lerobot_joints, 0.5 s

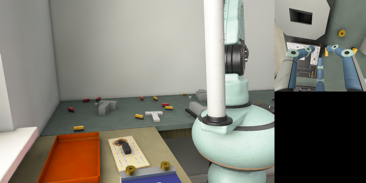R joints 76 24 130 17 25 -38, 66 -361 75, 0 0 -100, 60 -80 0, 38, tips 0 -26 147, 24 14 147, -23 13 147. Torso joints 280. Base. Camera -327 775 381, 70 -67 -25, -70 -72 0
{"j1.pos": 76.4, "j2.pos": 23.9, "j3.pos": 130.2, "j4.pos": 17.1, "j5.pos": 25.2, "j6.pos": -38.5, "grip.pos": 26, "thumb_x.pos": 0.0, "thumb_y.pos": -26.0, "thumb_z.pos": 147.0, "index_x.pos": 24.1, "index_y.pos": 13.9, "index_z.pos": 146.6, "middle_x.pos": -22.9, "middle_y.pos": 13.5, "middle_z.pos": 146.9, "t1.pos": 280.0, "forward.pos": 0.0, "left.pos": 0.0, "turn_left.pos": 0.0}

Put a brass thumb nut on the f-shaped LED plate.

{"j1.pos": 69.0, "j2.pos": 24.0, "j3.pos": 128.5, "j4.pos": 16.2, "j5.pos": 25.9, "j6.pos": -66.4, "grip.pos": 21, "thumb_x.pos": 0.0, "thumb_y.pos": -24.8, "thumb_z.pos": 146.6, "index_x.pos": 21.6, "index_y.pos": 12.7, "index_z.pos": 146.3, "middle_x.pos": -20.9, "middle_y.pos": 12.7, "middle_z.pos": 146.6, "t1.pos": 280.0, "forward.pos": -0.1, "left.pos": 0.0, "turn_left.pos": 0.0}
